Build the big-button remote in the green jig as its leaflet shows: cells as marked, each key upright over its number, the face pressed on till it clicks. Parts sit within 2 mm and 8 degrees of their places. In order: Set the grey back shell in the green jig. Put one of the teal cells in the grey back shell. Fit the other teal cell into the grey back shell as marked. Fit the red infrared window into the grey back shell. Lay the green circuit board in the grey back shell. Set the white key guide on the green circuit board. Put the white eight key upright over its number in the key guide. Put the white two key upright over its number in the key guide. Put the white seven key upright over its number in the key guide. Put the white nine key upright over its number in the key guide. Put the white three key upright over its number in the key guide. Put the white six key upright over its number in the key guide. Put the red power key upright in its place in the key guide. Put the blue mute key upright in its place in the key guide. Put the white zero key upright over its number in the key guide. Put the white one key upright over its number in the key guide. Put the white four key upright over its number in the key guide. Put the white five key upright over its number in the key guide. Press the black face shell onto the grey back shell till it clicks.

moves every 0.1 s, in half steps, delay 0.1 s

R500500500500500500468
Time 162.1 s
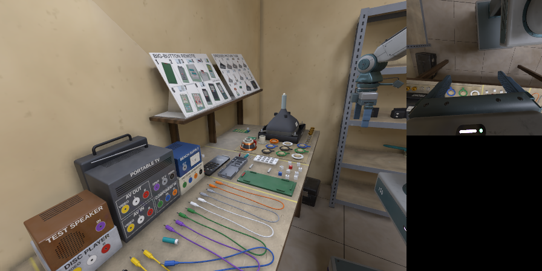C519 R662567440500600500456500410110e678470363

R492502500500498500500
R482506503500494500500
R458514506500488500500
R434522509500480500500
R412528513500472500500
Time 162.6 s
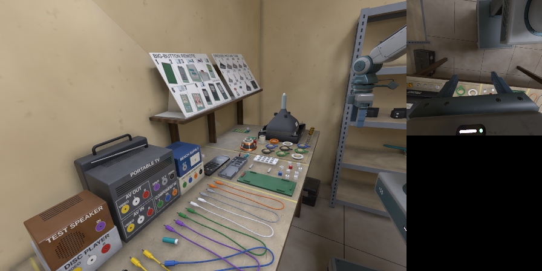C519 R655570441500600500463500407078e674469366

R398532515500468500500
R392534516500468500500
R392534514500468500500
R394534514500468500500
R392534516501466502500
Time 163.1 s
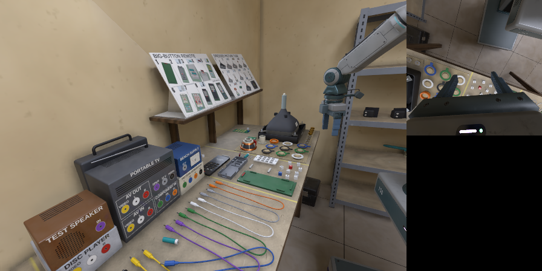C519 R628578445501600500490500400078e653471376

R392534516501466502500
R392534516501466502500
R394534516500468500500
R394534516500468500500
R392534516501468502500
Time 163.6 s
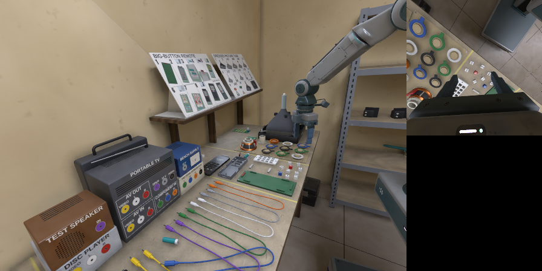C519 R601587449501600500519500402078e633478385

R392534514501468502500
R392534516501466502500e429544529
R392534516500466500500e429548527
R392534516501466502500e433552528
R392536516501468502500
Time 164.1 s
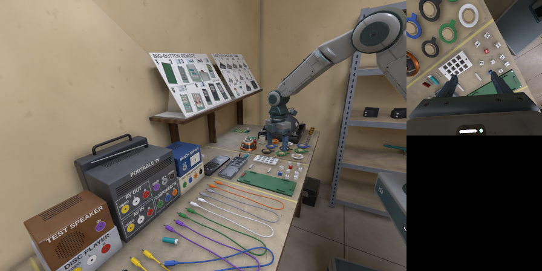C519 R574595453501600500547500411078e616489392

R392536516501468502500
R392534514500468500500
R392534516501466502500
R392534516501466502500
R397534517501468502500
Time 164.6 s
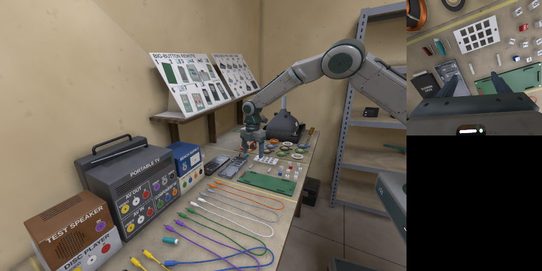C519 R547604457500600500570500428078e601506400

R404532513500472500500
R426528511500478500500
R452524507501486502500
R476514505499492502500
hold
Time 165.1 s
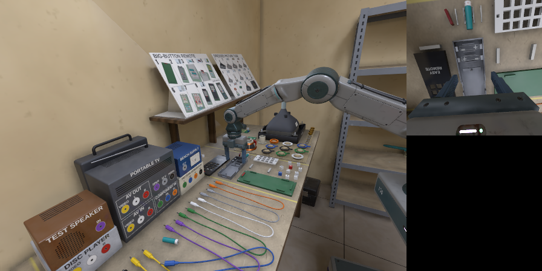C519 R531610459500600500581500441078e593522406

R498500501
hold
R500500500
R500500500
R498506499502500499500
R495514495
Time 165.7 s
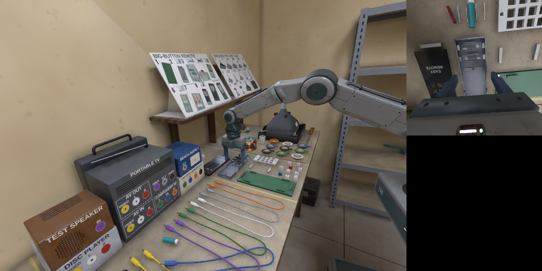C519 R531611460500600499581500442078e593522406

R495522497
R498526499
R500526500
R500520500
R500512500
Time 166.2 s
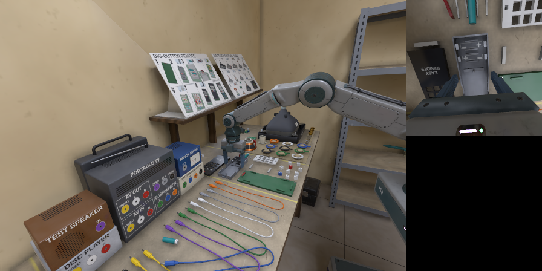C519 R530616459500600500581500442078e592525406

R500504500
hold
hold
R500500500500500500489
hold
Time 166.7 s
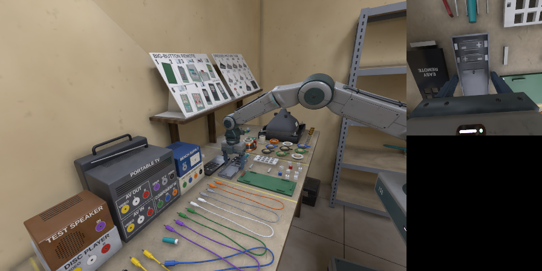C519 R530617459500600500581500442073e592525406

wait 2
R500498500
R500494500
R500488500
R500480500
R500476500e502490491
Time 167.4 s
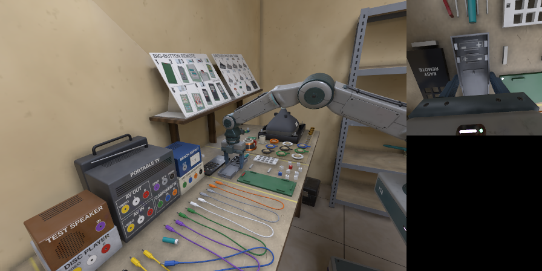C519 R530616459500600500581500442069e592524406

R501472498500502500500e503486489
R507470490498512501500e506476486
R525470470498534501500
R542472451498558501500
R554480435496578499500
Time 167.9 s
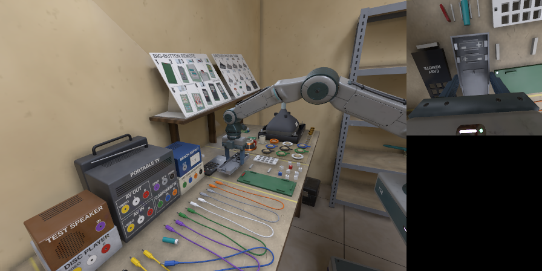C519 R533609455500600499572500430069e594515400

R561490429494588500500
R562498426493592498500
R563496424495592497500e522444431
R563496424495592497500e522450431
R561498424493592496500e524454437
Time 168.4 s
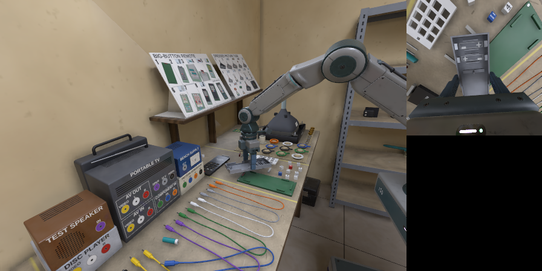C519 R547607437498600496504496400069e600500384

R561502429493588496500e522462446
R553508437493578496500
R537516456495554497500
R521520477497530497500
hold
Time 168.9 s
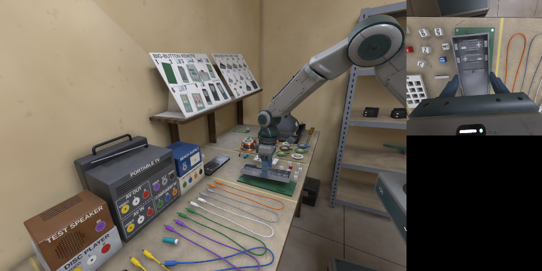C519 R559609422496600492444491418069e604494375

R501506498
hold
hold
hold
R498502499
R493504498
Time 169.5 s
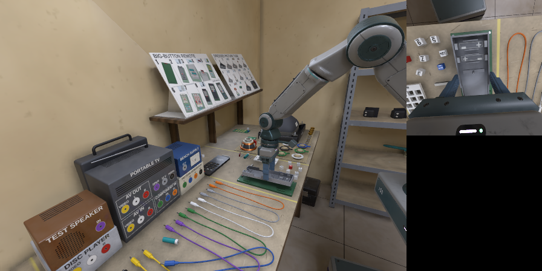C519 R560611422496600492442492419069e603494375

R491508496501500502500
R493508498
R498506499
R500506500
R500506500
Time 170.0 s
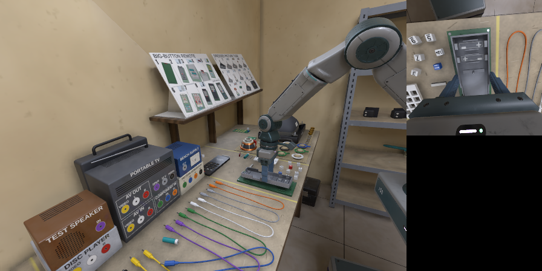C519 R558612421496600492442491419069e602495375

R500506500
R499504502
R499502504
R499502504
R501504502
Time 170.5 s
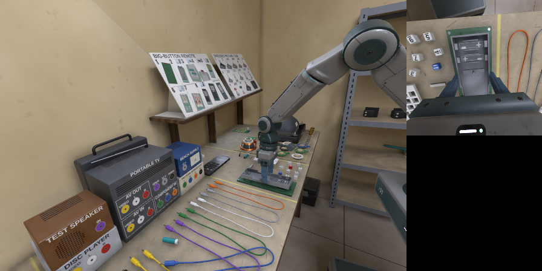C519 R558613422496600492442491419069e602496375

R500504500504500499500
R500506500510500497500
R500506500511500495500
R499506498511500495500
hold
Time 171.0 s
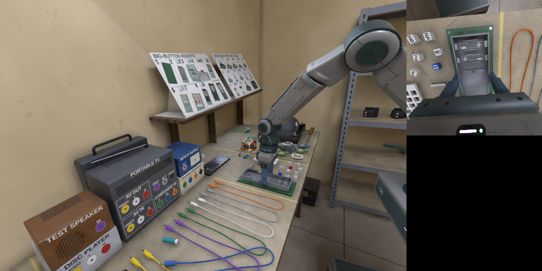C519 R558615421499600499442498419069e600497372

R500502500504500499500
hold
R500500500
hold
R500500500500500500506
hold
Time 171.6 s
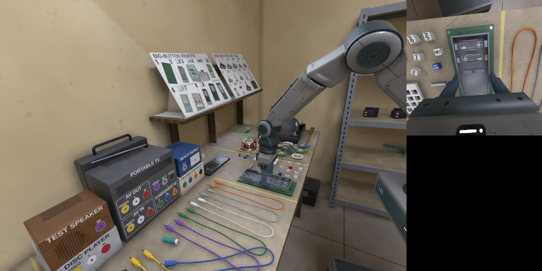C519 R558615421499600500442500419072e600497371

hold
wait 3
R502488499
R500476500
R499472504500504500500
R496478516500510500500
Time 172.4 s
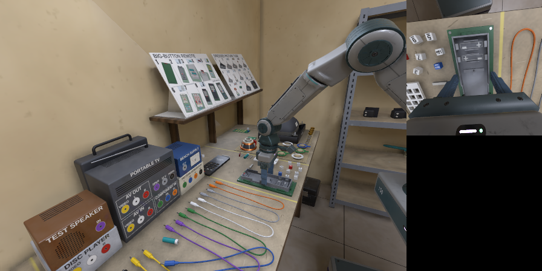C519 R558612421499600500442500419075e601495370

R495486539501528502500
R492490565501546504460
R490496588502562506460
R487498601502572508460e468540534
R485500608502576508500
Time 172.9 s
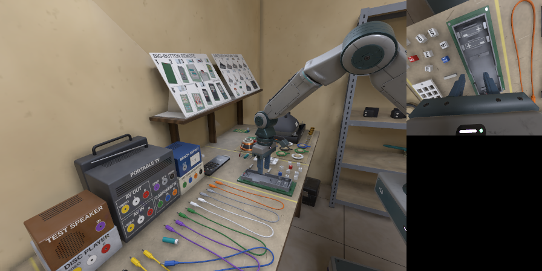C519 R556609435497600502417498444033e597500376

R485500608500578508500
R486500610501578510500
R486498610499578511500
R485498608499576511500
R485500606499574511500
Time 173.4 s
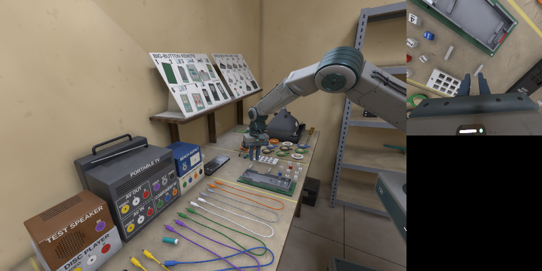C519 R553609463492599505401491507018e591513389

R487502599499570511500
R489504586497562511500
R492510560498544509500
R495512535499524504500e496530522
R498508513501510502500e495516505
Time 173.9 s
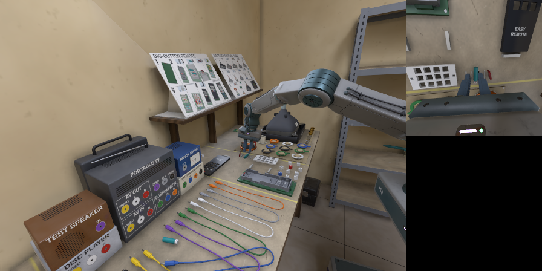C519 R550610483487599509418485554018e589525401

R499502504
hold
hold
hold
R501504504500502500500
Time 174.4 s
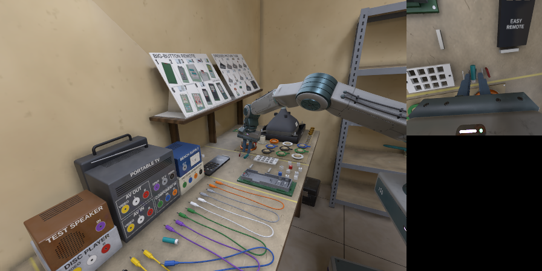C519 R550611484487599509419484557018e589525401

R502508506500504500500
R502514508500506500500
R504518505500506500500
R502522501
R502522499
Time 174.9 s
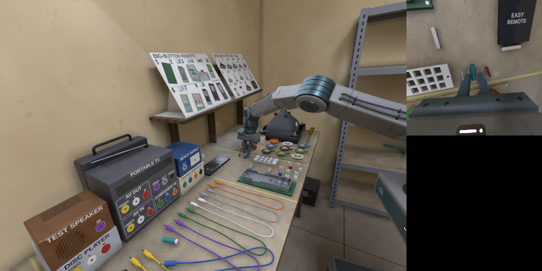C519 R551615485488599510421484560018e588528402

R500518500
R500514500
hold
hold
R500504500500500500494
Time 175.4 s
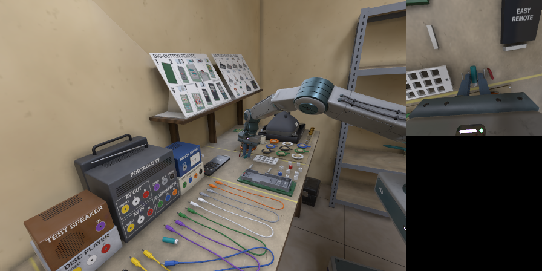C519 R551617485487599510421484560018e588529402

hold
R498502501
R498496501
R498488501
R498480501
R499474498
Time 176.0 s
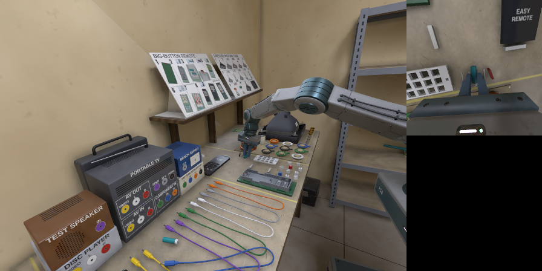C519 R551616485488599510421484560013e588528402

R501472496500496500500
R504472491501488498500
R509472473502464493500
R515476450503440489500e505460465
R521484434502422487500e507454460
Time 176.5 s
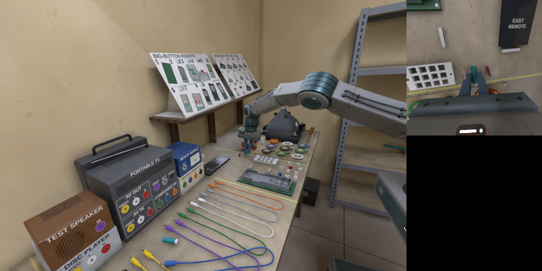C519 R552609482489599509413486546013e590521398

R521494427501414487500e512454461
R521498427501410487500
R523498427501410487500
R522500425499410488500
R521500427497410488500
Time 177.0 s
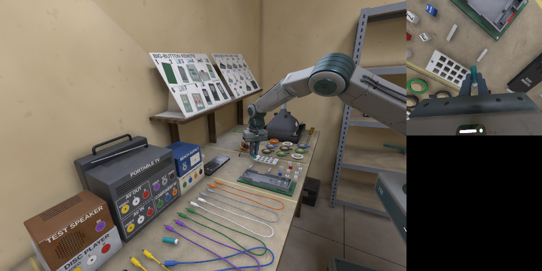C519 R557608464495600504403496474013e594509389

R521500429495410489500
R521498427495410491500e523464477
R523500427493412491500e523466477
R523500427491412492500e526466480
R523500429490410493500e527466486
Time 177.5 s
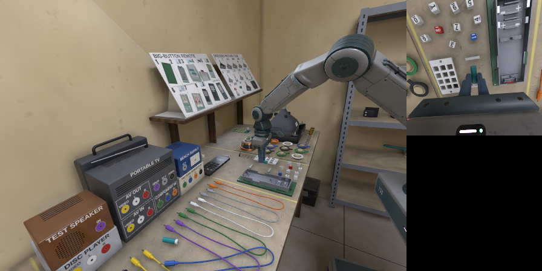C519 R562608446502600499448500414013e600500384

R521498429490410495500e530468487
R521498427489412497500e530470489
R521498427487412498500e528472490
R523498429487412498500
R523500429485412498500
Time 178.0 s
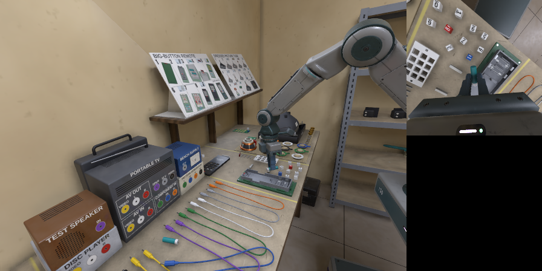C519 R568608428508599494523492403013e608492381

R521502429483412499500
R521504434483416499500
R516508448487436499500
R511510466492460500500
R504508484496482499500
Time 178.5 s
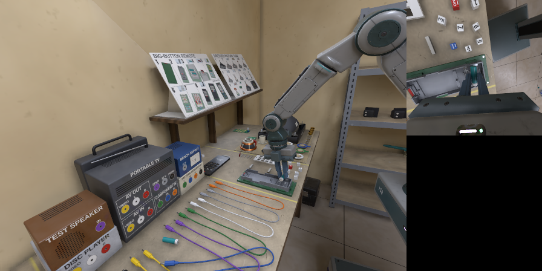C519 R572609412515598490577482439013e612488381

R501504498498494501500
R500500500
hold
hold
R500504500
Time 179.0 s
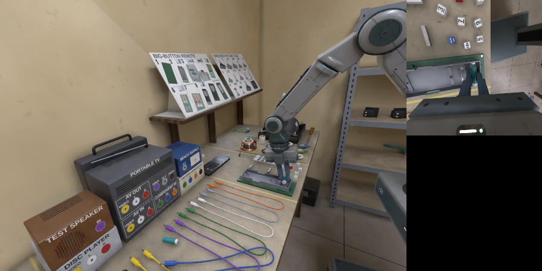C519 R573610411515598489580482443013e612488381

R499508498
R501512498
R501514498
R502514499
R500512500
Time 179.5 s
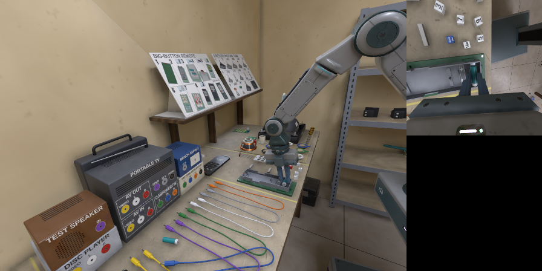C519 R573613411515598489580482443013e611490382

hold
R500504500502500499500
hold
hold
R500502500
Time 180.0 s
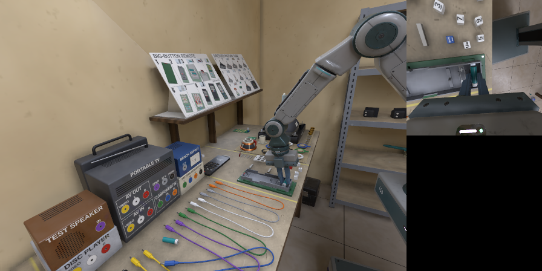C519 R573613411515598490580482443013e610490381

R500500500500500500504
hold
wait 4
R500492500
R498484499
R493480496500504500500
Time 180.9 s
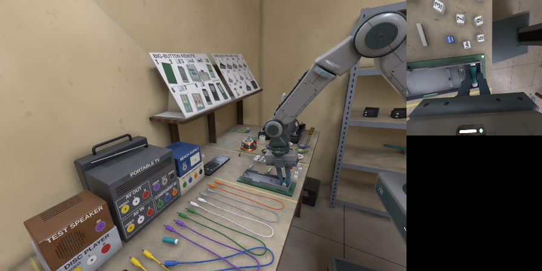C519 R573612411515598490580482443017e611489381

R483482490501506502500
R457488479504514507500
R428492467508522512500
R406498454510530514500e474512460
R396500449509534516500e470518453
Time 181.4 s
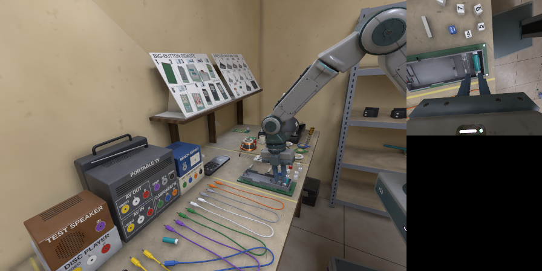C519 R562609406509599492574488433017e609489376

R391502448507536519500
R391502448508536521500
R391500448506536521500
R391502446506536519500
R391500448504536520500
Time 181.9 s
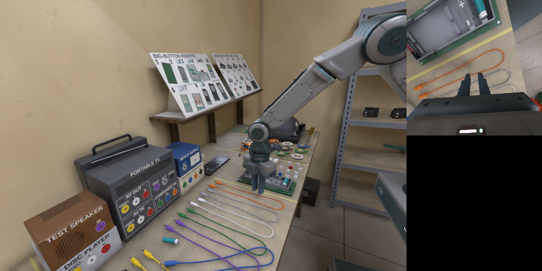C519 R535609393491600499551503414017e601496364

R390500448502536522500
R391500448500536523500
R391500448500534523500
R391500448498534523500
R391500448498534523500
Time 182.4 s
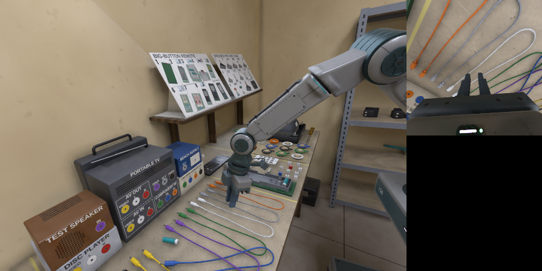C519 R508609380474597505521511403017e592506353

R392500450496534524500e464562446
R390500448495534524500
R390498448495534524500
R391498452493532525500
R397500455493530525500
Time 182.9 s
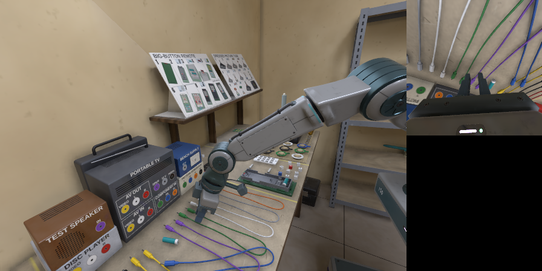C519 R480609367458590511490508401017e583524341

R409504459492526523500
R433508471494518516500
R460512484497512511500
R482508497
hold
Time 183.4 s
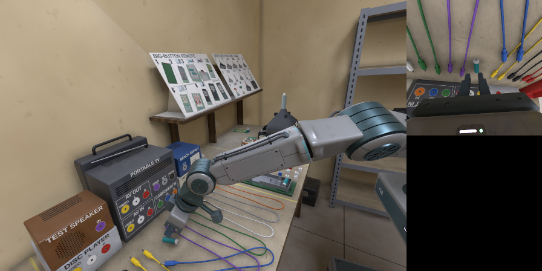C519 R463610358448584515472500404017e578538338

hold
hold
hold
R499506496
R496512495
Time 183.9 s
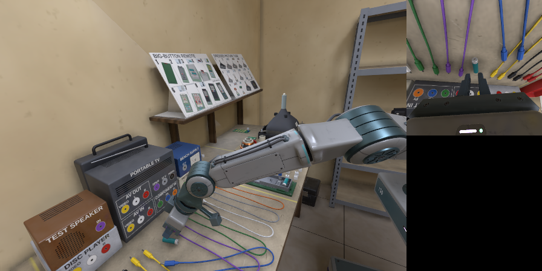C519 R463611358448584515472500404017e578539338

R496520495
R498522499
R500524500
R500520500
R500512500
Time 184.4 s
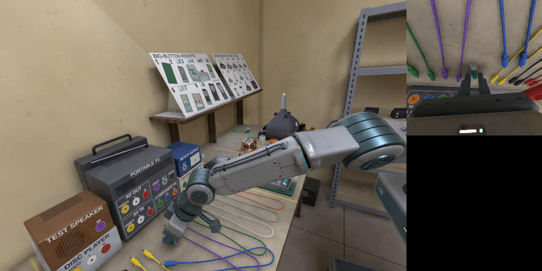C519 R462616357448584515472500404017e577542338

hold
hold
hold
R500498500500500500495
hold
hold
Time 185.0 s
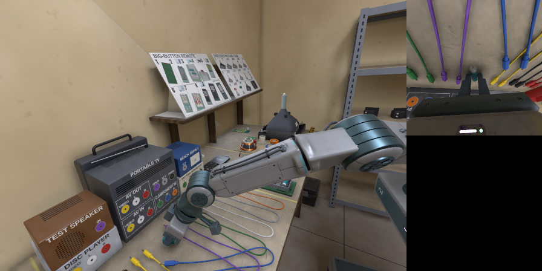C519 R462617357448584515472500404013e577543338

hold
R502496499
R500488500
R501480502
R503474503500498500500
R515470508499494498500
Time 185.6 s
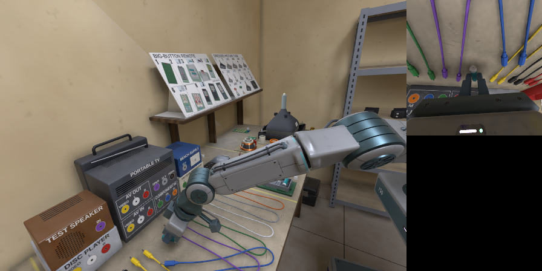C519 R463613358448584515473500404013e578540339

R534464517499488496500
R557468532500482494500
R579480544500474492500
R593494550502470491500
R600498552500468492500e538406568
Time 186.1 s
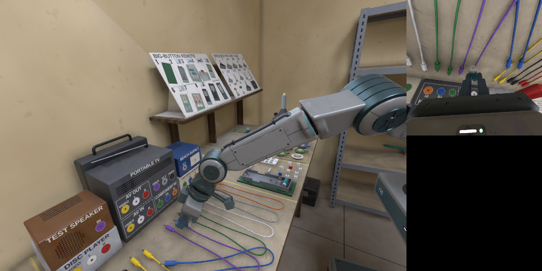C519 R477608366450586506490501401013e585519346

R600500550500466492500
R598500551500466492500
R598500551500466494500
R598500551499466496500
R598500551497466497500
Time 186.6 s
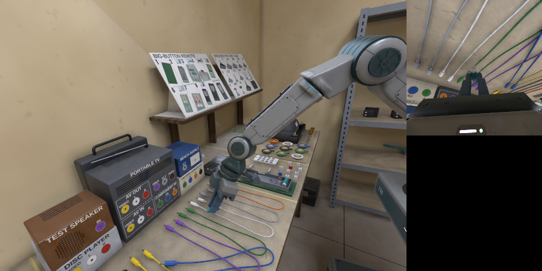C519 R502608378454589493518502402013e596501368

R596498553497466497500
R596498553498466499500
R598500553498464499500
R599500555498464499500e557478577
R596498553496466501500e559482568
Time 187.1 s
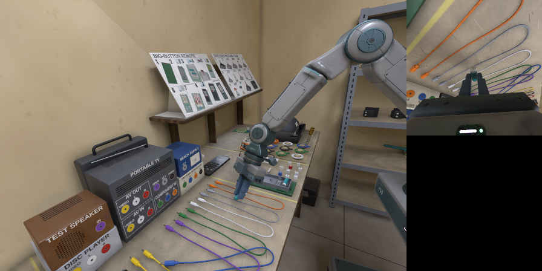C519 R526608392460589478546500411013e610493391

R596498552497466503500
R596500553495466504500
R596500553495466504500
R596500553495466505500
R593498550495468505500
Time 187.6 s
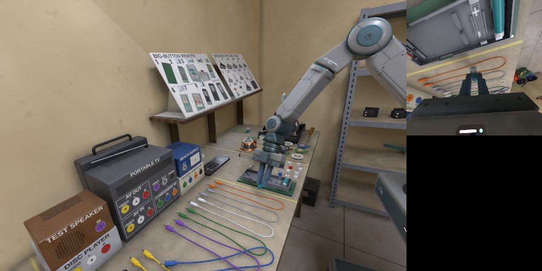C519 R551608405465586464570499428013e626491407

R586498546496472507500
R569500536495478505500
R547504526497484503500
R525506514498490501500
hold
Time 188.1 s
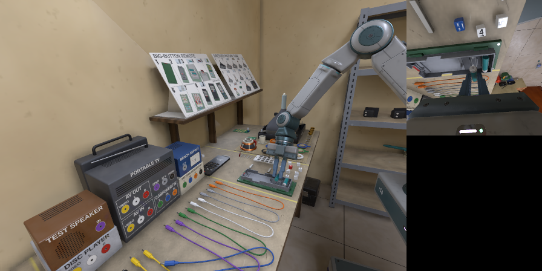C519 R566608413468584456581500442013e635491414

R502500501
hold
hold
R500506500
R501512502502500499500
R501518502
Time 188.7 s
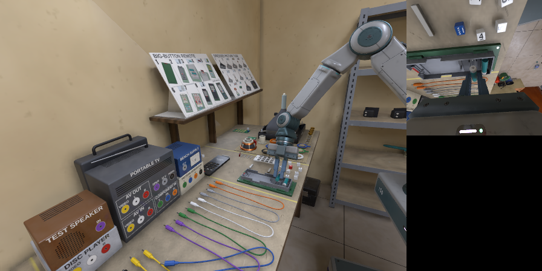C519 R566609413468584456581500442013e634492415

R501522502
R500522500
R500516500
hold
R500504500
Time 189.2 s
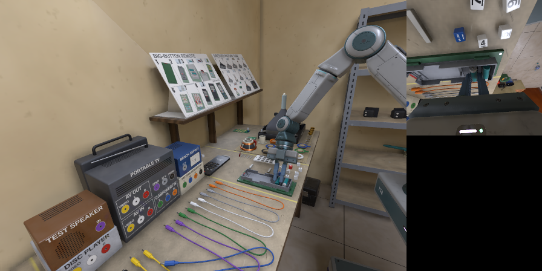C519 R566613414468584457581501442014e633494417

hold
hold
hold
R500502500
R500500500500500500503
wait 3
R500492500
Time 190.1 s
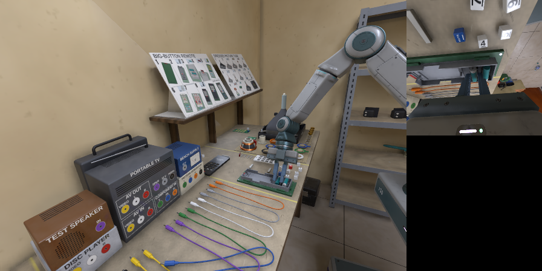C519 R566613414468584456581501442017e633494417

R500484500502500499500
R502482499505500496500
R504484499510500493500
R506490500519500486500
R508496498527500480500
